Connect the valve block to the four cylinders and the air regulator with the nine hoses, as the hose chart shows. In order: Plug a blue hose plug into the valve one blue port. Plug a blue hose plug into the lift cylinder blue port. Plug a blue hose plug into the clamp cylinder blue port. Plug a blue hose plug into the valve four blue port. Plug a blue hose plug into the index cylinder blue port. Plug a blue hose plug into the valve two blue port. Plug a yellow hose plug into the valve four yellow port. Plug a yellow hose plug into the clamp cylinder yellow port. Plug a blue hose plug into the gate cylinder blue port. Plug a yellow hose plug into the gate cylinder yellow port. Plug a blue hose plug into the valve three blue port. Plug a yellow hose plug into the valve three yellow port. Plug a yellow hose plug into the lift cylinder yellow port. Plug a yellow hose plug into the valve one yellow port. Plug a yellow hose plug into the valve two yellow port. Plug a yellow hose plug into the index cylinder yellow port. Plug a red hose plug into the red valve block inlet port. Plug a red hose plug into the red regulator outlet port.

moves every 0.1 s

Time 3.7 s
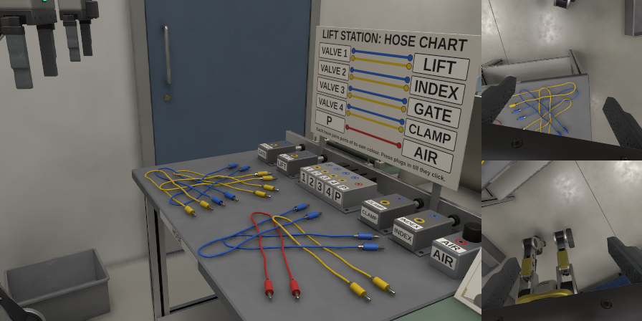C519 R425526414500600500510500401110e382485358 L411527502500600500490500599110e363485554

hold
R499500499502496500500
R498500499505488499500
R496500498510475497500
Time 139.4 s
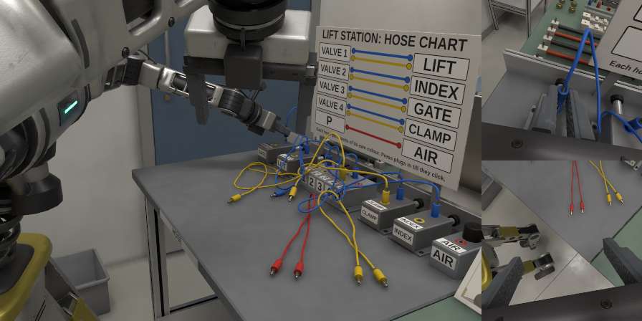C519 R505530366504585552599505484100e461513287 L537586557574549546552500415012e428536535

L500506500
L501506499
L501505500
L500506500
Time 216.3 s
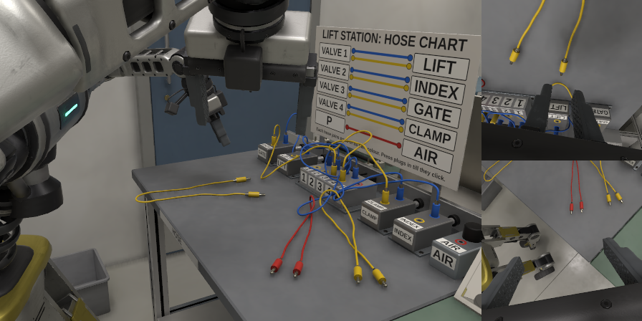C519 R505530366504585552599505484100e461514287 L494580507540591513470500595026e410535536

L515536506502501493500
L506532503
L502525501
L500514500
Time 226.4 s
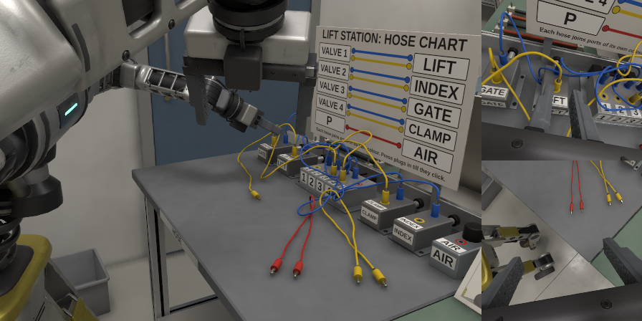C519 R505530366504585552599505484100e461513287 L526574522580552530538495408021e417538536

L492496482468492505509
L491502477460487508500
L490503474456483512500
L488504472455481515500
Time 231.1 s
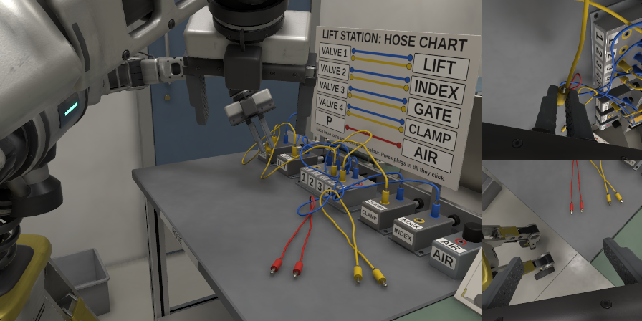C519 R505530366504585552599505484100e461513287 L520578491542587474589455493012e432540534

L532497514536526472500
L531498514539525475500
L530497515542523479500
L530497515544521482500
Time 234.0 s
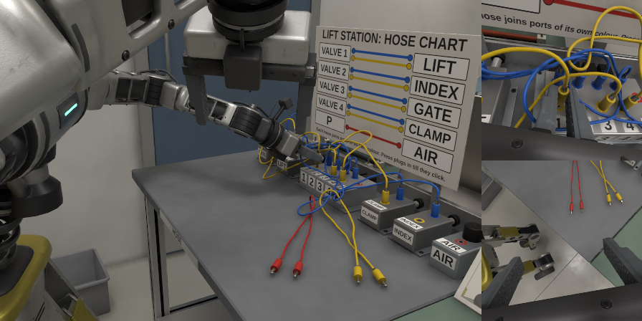C519 R505530366504585552599505484100e461514287 L551588505583549526529500404012e445549528

L500508500
L500509500
L500511500499500502500
L499510500
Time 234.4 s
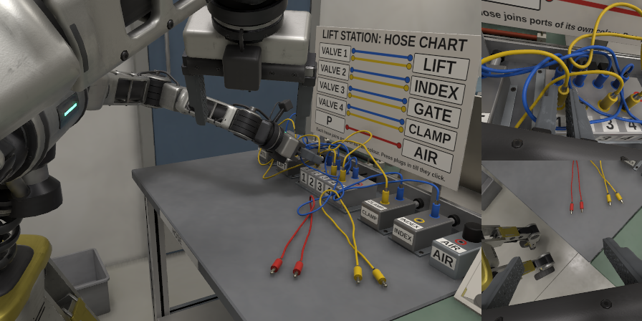C519 R505530366504585552599505484100e461514287 L551589505584548526529500404012e446550528

L499513500499500503500
L499515500
L499516500
L498518500499500504500
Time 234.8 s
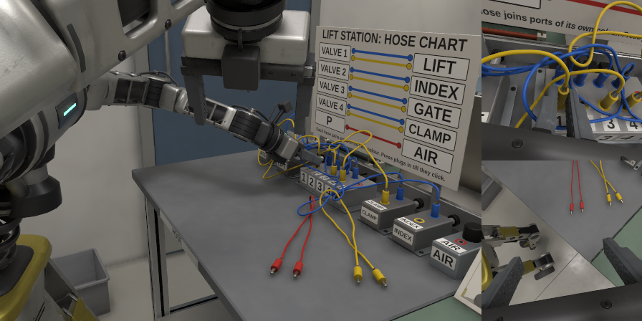C519 R505530366504585552599505484100e461514287 L551590505584548526529500404012e446550528

L498520499498500505500
L499519499
L498520499498500505500
L498523499
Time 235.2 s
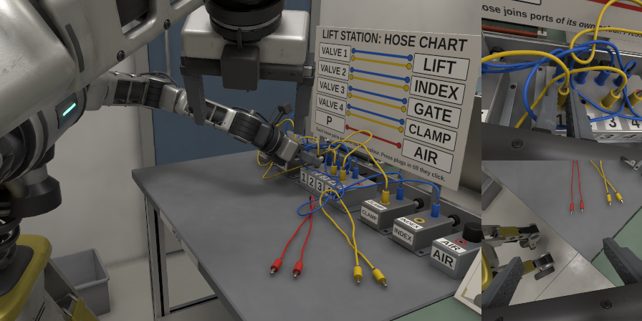C519 R505530366504585552599505484100e461514287 L551591505584548526530500404012e446551528

L502502501500500500500
hold
hold
hold
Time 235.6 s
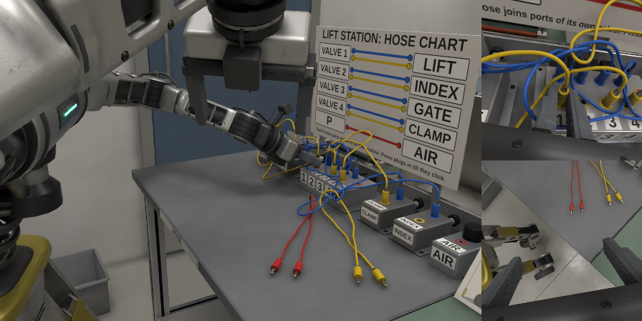C519 R505530366504585552599505484100e461514287 L551591505584548526530500404012e445551528

hold
hold
L501501500
hold
hold
hold
L500500500
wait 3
L500500500500500500510
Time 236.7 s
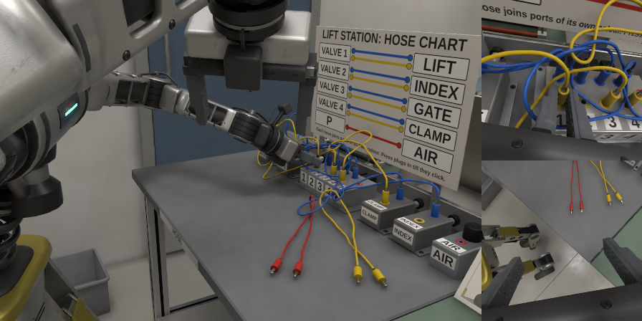C519 R505530366504585552599505484100e461514287 L551591505584548526530500404012e445551528

L500500500500500500509
hold
hold
L499499500
L495494499
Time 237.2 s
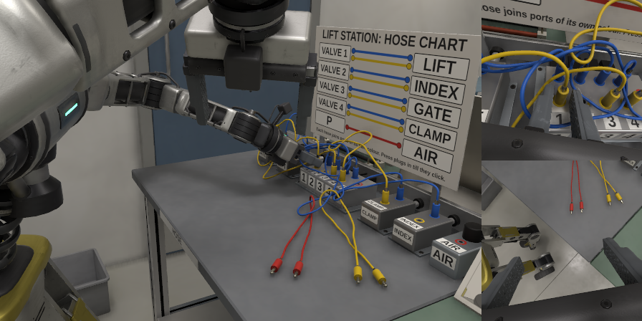C519 R505530366504585552599505484100e461514287 L551591505584548526530500404021e445551528

L490483497
L483462495
L477441493
L475426492
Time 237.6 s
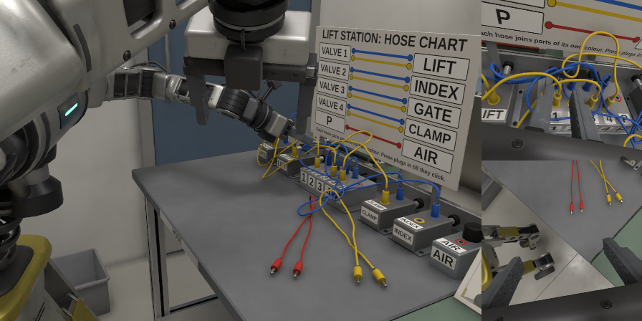C519 R505530366504585552599505484100e461514287 L543572502584548526530500404021e440545531

L477421492499500501500
L482426493494499502500
L485435491487497503500
L482446485474494505500
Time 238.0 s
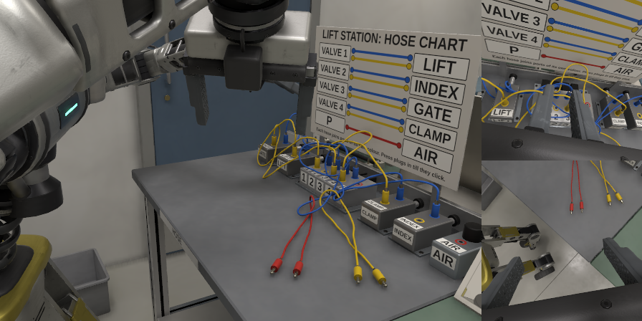C519 R505530366504585552599505484100e461514287 L535542499582554521533488406021e438536533

L476456479463490507509e506481497
L470465475457486511500e507481496
L467472473454482515500
L466484472455480519500
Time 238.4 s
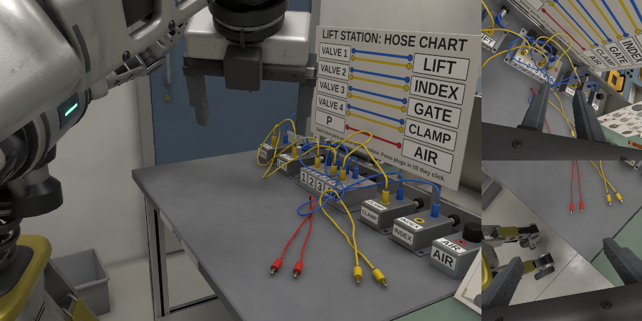C519 R505530366504585552599505484100e461514287 L522528488568573497557444440030e441528531

L466495472457478522500
L465500472460475525500
L465502472462474528540
L465502472465473531540
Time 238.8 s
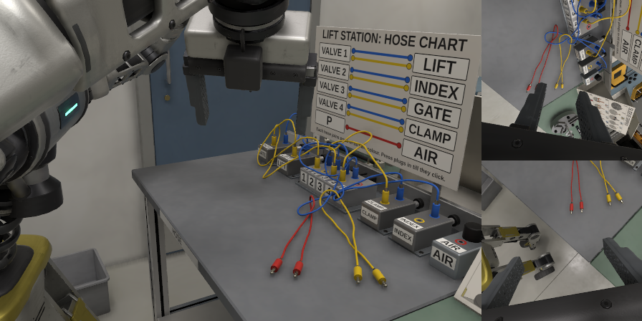C519 R505530366504585552599505484100e461514287 L507528476544585470589454498054e443527530

L465502474469474533540e499498500
L469501477475477532532e499498500
L475500481482481528500e499497500
L484500488489487519500e500499500
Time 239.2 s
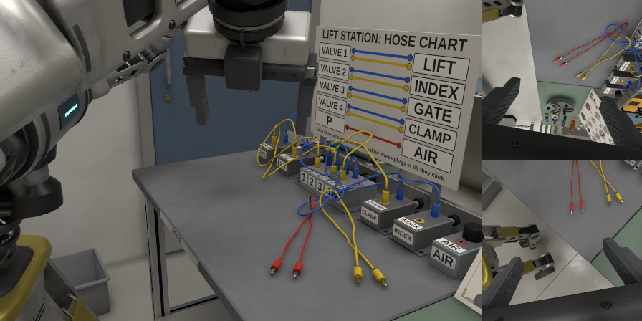C519 R505530366504585552599505484100e461514287 L494527467519586452593499536101e442526530

L492500494494493510500
L497501498
hold
hold
B500500498
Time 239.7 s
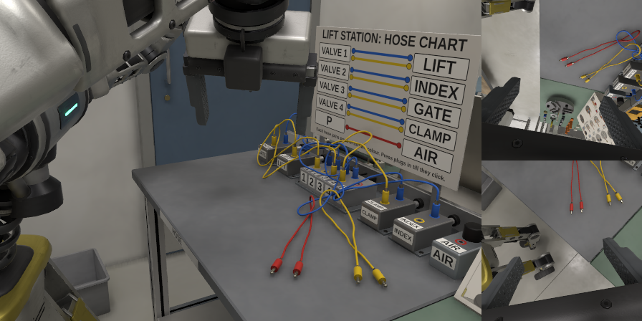C519 R505530366504585552599505484100e461514287 L493528466516585450592506539101e442526531

B500500489
B500500473
R500500499 B500500456
L500500498 B500500443
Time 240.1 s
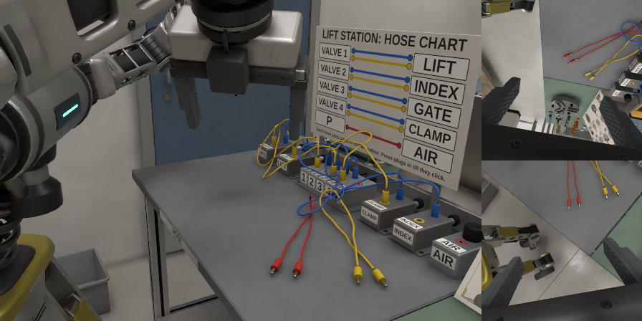C519 R502530360508585552597505477100e452514284 L497528460513585449594506532101e451526528

B500500436
R499500499 B500500435
L501500500 B500500441
R500500500 B500500453
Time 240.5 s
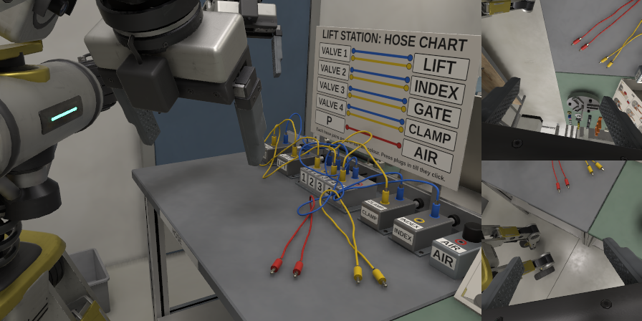C519 R492530343517585550591505459100e429514278 L506528442503585447599506514101e474526518

L500500501 B500500469
B500500487
R501500502 L499500502
hold
